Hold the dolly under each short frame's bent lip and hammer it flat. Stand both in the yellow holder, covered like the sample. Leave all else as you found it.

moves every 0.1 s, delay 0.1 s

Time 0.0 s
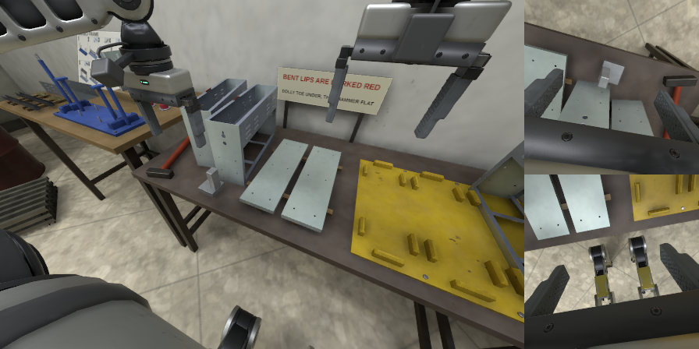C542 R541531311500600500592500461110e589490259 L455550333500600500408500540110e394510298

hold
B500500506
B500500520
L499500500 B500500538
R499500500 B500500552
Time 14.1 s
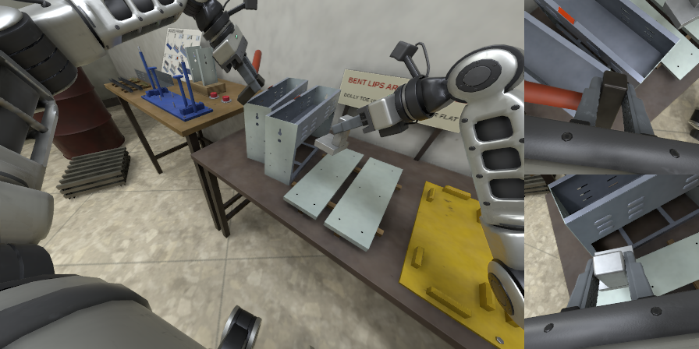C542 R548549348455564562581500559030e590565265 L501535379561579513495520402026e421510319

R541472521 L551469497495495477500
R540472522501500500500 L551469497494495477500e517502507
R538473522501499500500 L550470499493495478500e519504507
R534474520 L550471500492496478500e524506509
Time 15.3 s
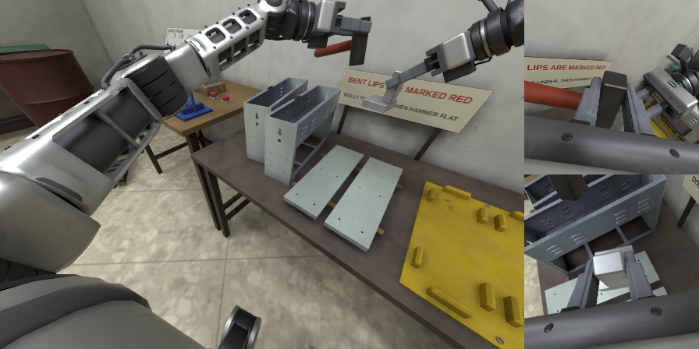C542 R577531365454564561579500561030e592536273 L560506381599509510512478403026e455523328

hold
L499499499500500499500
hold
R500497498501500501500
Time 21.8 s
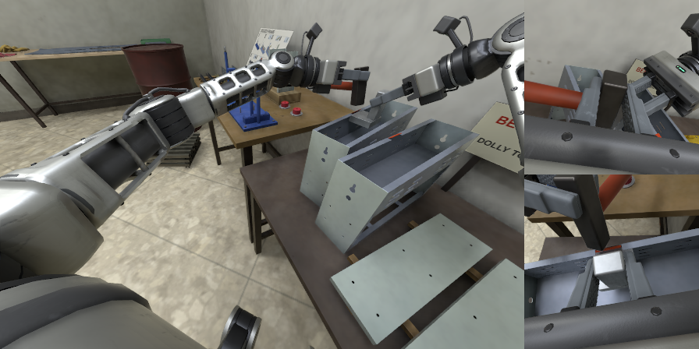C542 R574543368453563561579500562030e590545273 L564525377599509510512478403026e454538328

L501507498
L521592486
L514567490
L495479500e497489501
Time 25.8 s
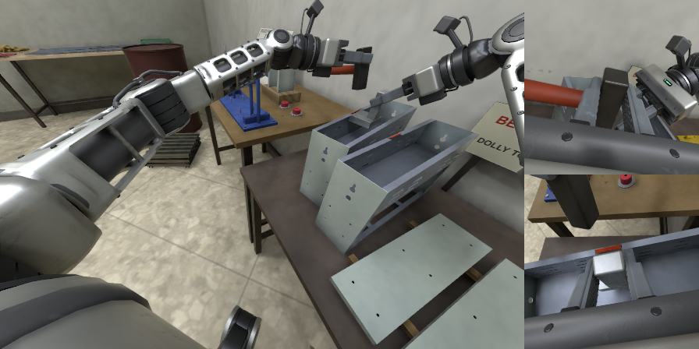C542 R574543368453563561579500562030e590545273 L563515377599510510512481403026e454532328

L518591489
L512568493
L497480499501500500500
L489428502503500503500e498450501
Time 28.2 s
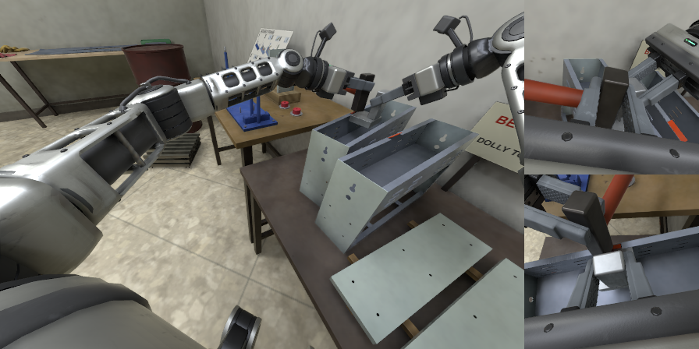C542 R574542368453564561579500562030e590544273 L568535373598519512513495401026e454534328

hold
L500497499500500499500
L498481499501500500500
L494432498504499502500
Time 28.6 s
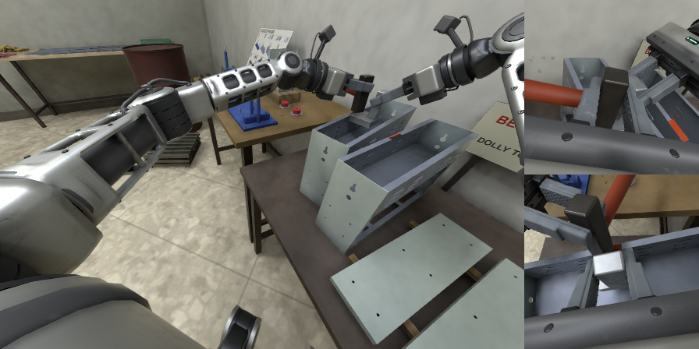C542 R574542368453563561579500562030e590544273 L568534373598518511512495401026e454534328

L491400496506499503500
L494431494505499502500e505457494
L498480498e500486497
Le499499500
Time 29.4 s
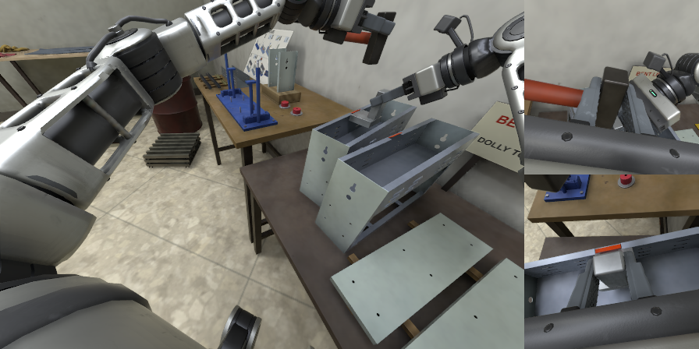C542 R574542368453563561579500561030e590544273 L566506372597521514514501401026e455516326

R499498500
R499497499
hold
hold
L494498505496501495500
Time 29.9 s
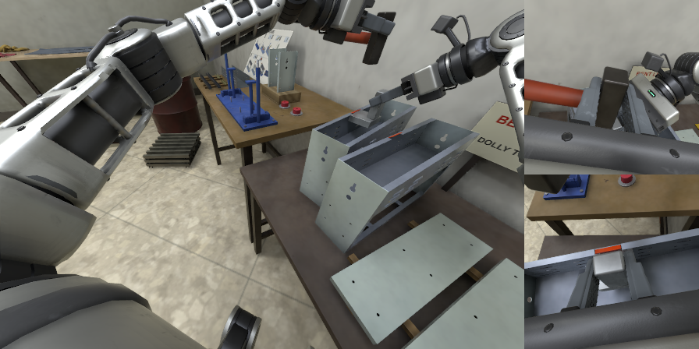C542 R574543368453564560578499562030e590543273 L566506372597521514514501401026e455516326

L491509510492501492500
L500566507494500494500
L512610498498500497500
L509565496
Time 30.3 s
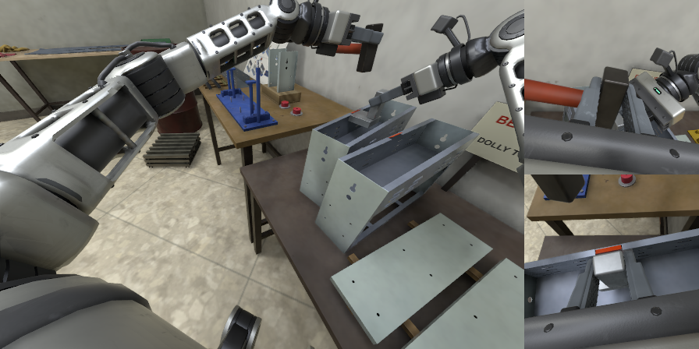C542 R574542368453564560578499562030e590543274 L565517375598515512513492401026e454526328

L498479498e498485501
L493430497502501505500
L492421498504500503500
L501503497
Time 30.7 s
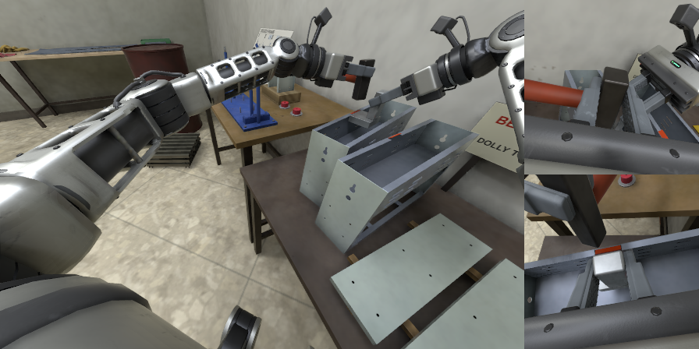C542 R574543368453564560578499562030e590544273 L565521374598515511513492401026e453528328

L511590498
L508571500
Re501500499 L498486498e498490500
L494434496503500502500
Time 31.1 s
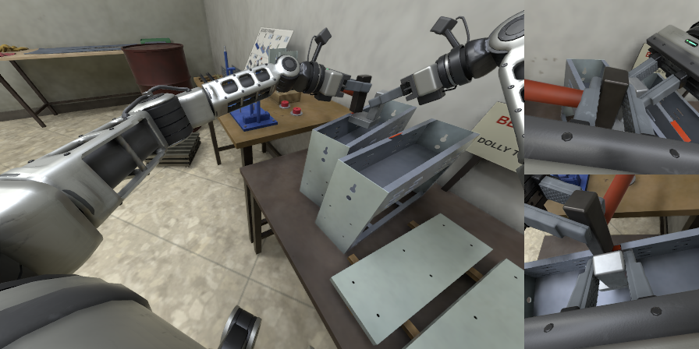C542 R574543368453565560578499562030e590544273 L567535374598515512513494401026e454537328

L493417497504500502500
L501494497503500502500
L509587500e498550502
Le498544502
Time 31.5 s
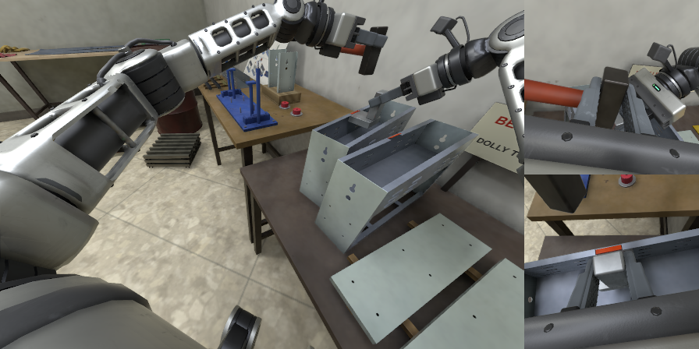C542 R574543368453564560578499562030e590544274 L566515373597519512513498401026e454524328

L498494499
L501501497
R500497499 L501503499
L499501500500500499500
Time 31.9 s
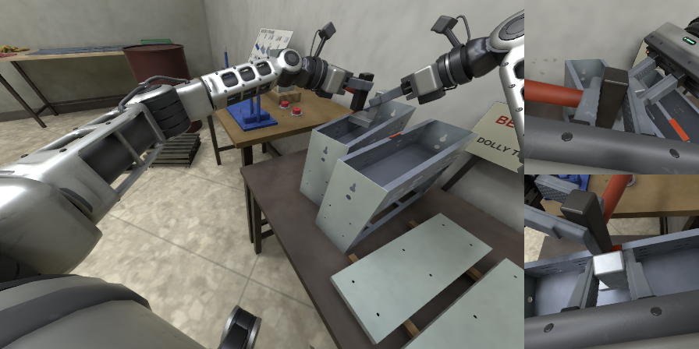C542 R574542368453564560578499562030e590543273 L568534373597519512513498401026e454534329

hold
hold
L496444497505499501500
L493399494508499503500
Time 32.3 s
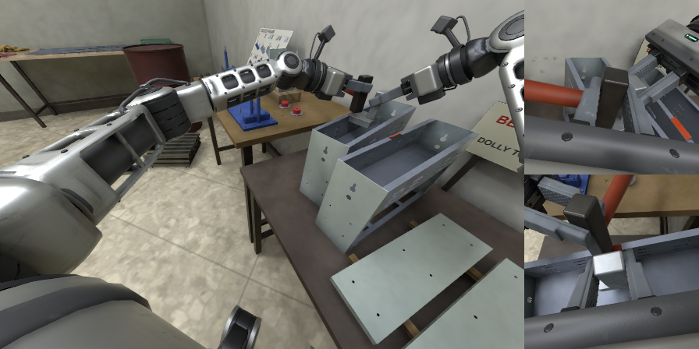C542 R574543368453564560578499562030e590543273 L568534373597520512513497401026e454534328

L493417492507499503500
L497475497
hold
hold
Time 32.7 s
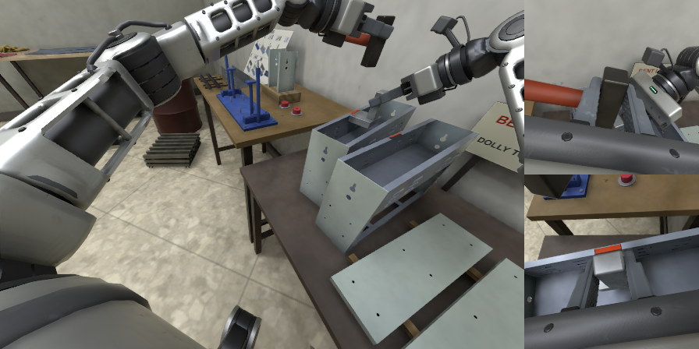C542 R574543368453564560578499562030e590543273 L566507372596522515514505401026e454517326

hold
hold
L505555501499500498500e496530506
L510608503497501496500e495564507
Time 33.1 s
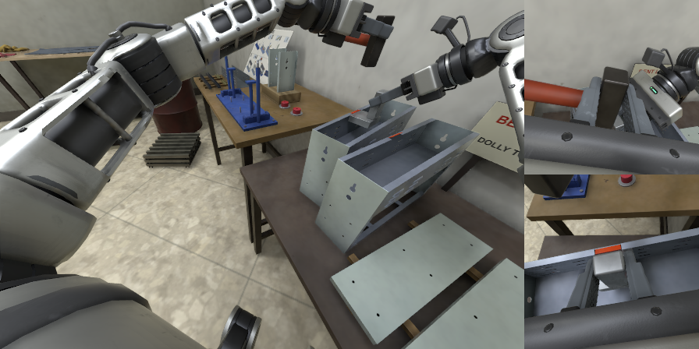C542 R574543368453564560578499562030e590543273 L566508372597520515514505401026e454517327

L506582503496501497500e498551503
L498496500e499502500
L494443496502500502500
L493412497504499502500
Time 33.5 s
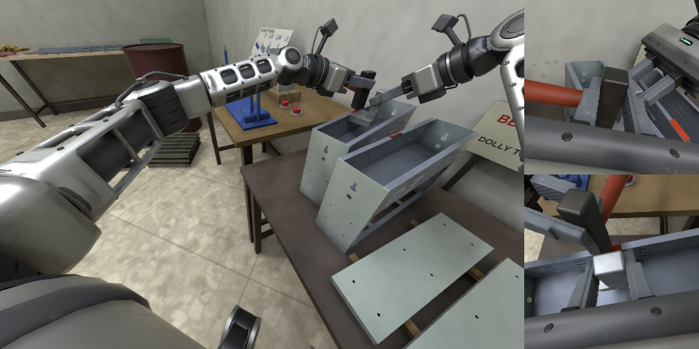C542 R574542368453564560578499562030e590543273 L568529373597519513513500401026e453532328

L499474497503500502500
L508573499
L508589502500500500500e498548505
L500513499
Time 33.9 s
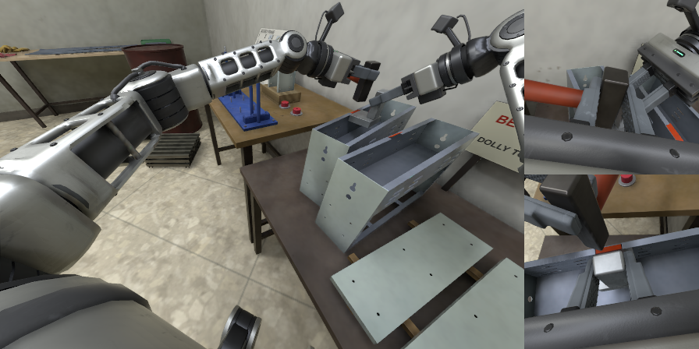C542 R574542368453565560578499562030e590543273 L569534372597521514513503401026e454528328

L494447496
L492412498502500501500
L497467498
L507569499e498537504
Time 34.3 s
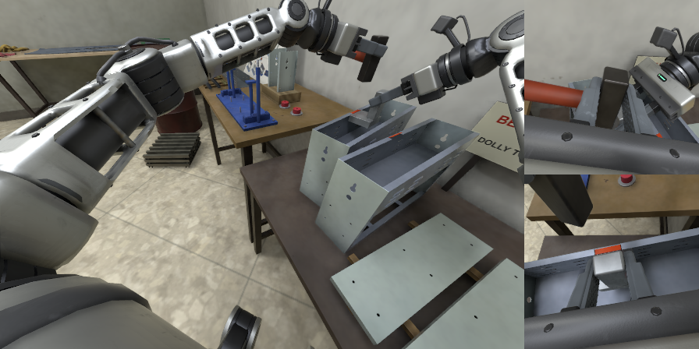C542 R574543368453564560578499562030e590543273 L566511372597521514514505401026e454521327

L508590502e496548504
L500516499
L494447497
L491412499
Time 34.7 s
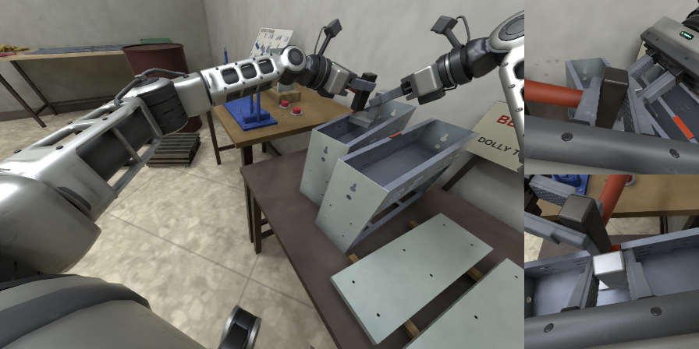C542 R574543368453564560578499562030e590543273 L568530372597522514513504401026e453531328

L496466499
L507565499e498535504
L509592501
L501522499500500499500
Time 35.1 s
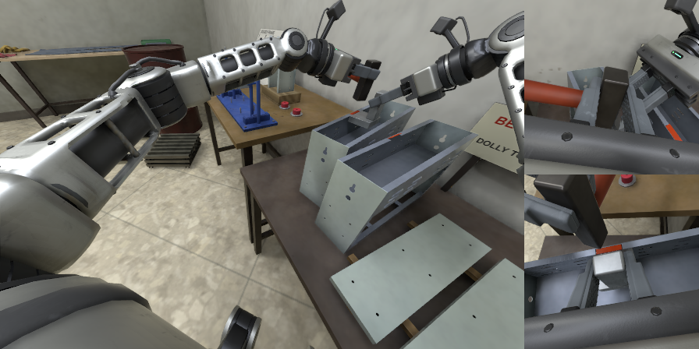C542 R574543368453564560578499562030e590544273 L569535372596523514513505401026e454527328

L494452497
L492414499
L496457499
L505555499e498529503
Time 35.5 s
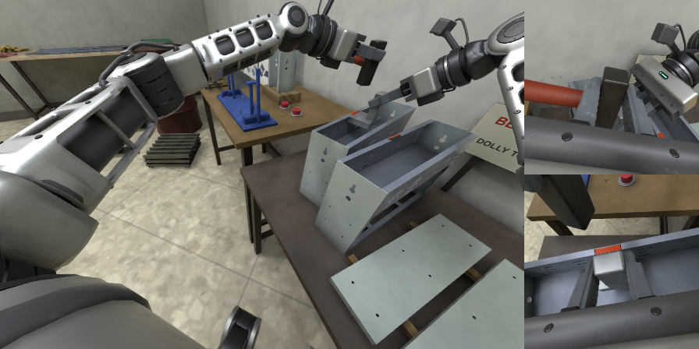C542 R574543368453564560578499562030e590544273 L567513372597521514514505401026e454522328

L509594501e497550504
L502531500e499520501
L495456497e500475499
L492417498e503451496
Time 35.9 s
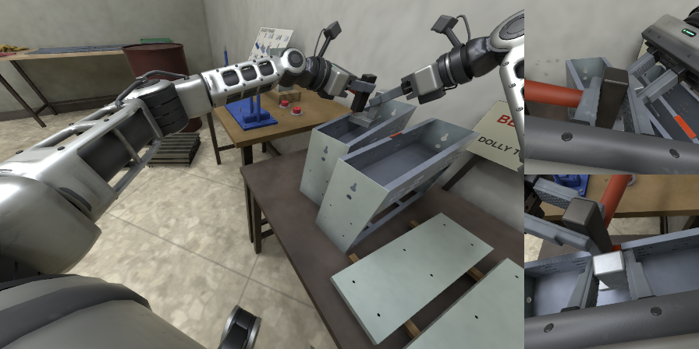C542 R574542368453564560578499562030e590543273 L568532372597521514513505401026e453531328

L494449498e501473497
L504547499e500528504
L509590502
L503536500
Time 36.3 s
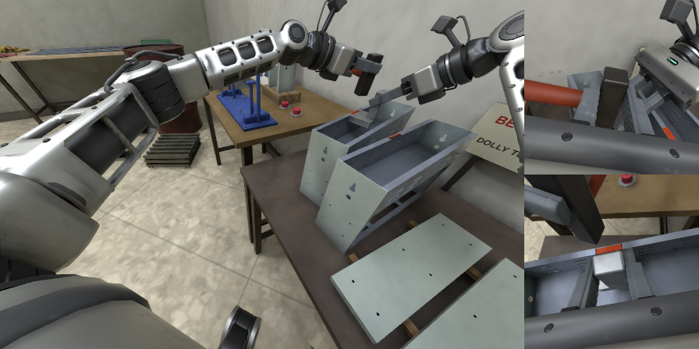C542 R574542368453564560578499562030e590543273 L568531372596522514513505401026e454525328

L495456497
L492418498
L492421499
L495456497
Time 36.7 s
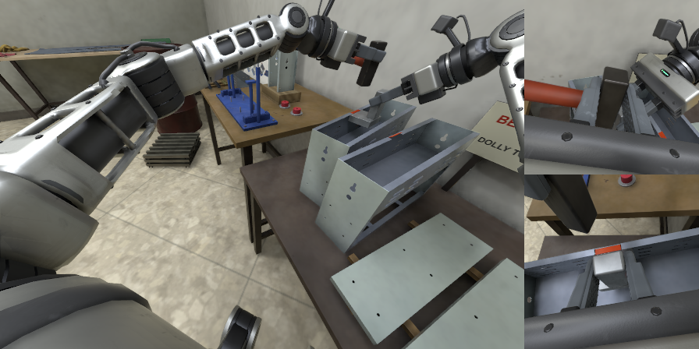C542 R574543368453564560578499562030e590543273 L567513372597521514514505401026e454522328

hold
hold
hold
L506560501e494530505
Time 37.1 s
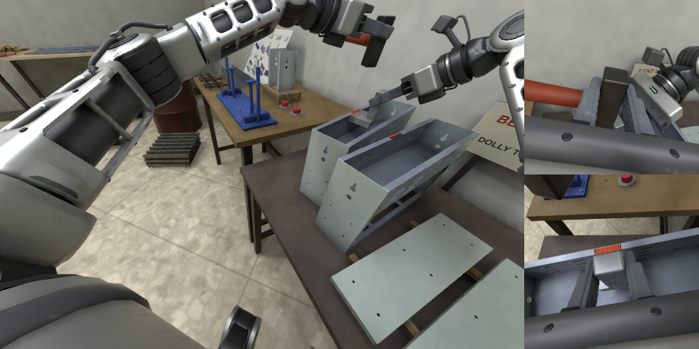C542 R574543368453564560578499562030e590543273 L566507372597521514513505401026e455517327

Re501499500 L511614502501499499500e495562507
L506577502
L497485498
L493435497
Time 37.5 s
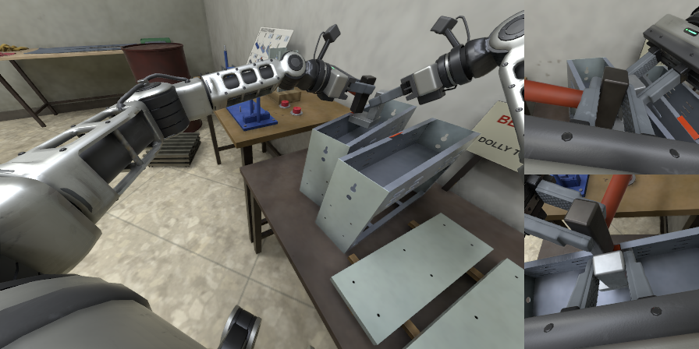C542 R574543368453564560578499562030e590543273 L569535372597521515514505401026e453533328

L492417498
L499492499e501496500
L508585501501500499500e498548505
L507579502
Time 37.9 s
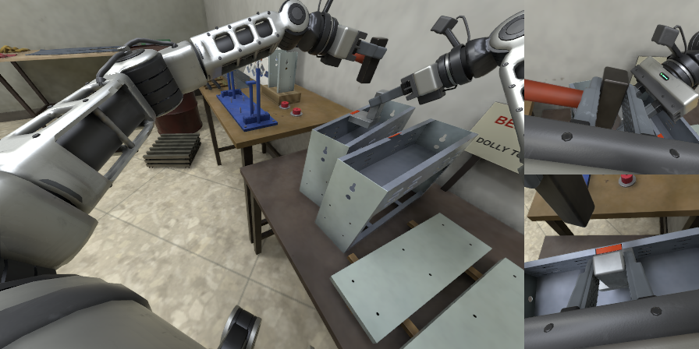C542 R574542368453564560578499562030e590543274 L568523373597521515514506401026e454521328

L499497498
L494439496
L491408499
L493431498
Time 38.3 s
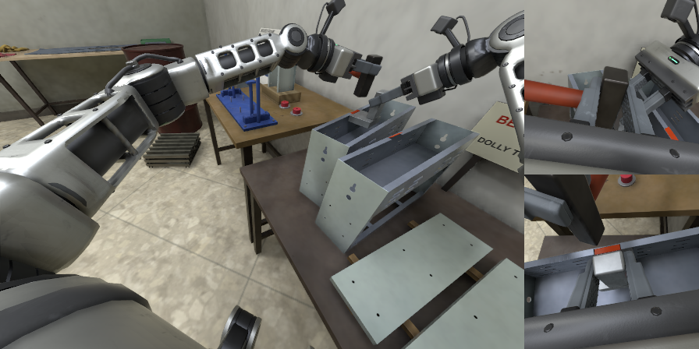C542 R574543368453564560578499562030e590543273 L567519372597521515514505401026e453526328

L497472498
hold
hold
R502497496 L499496490500505499500
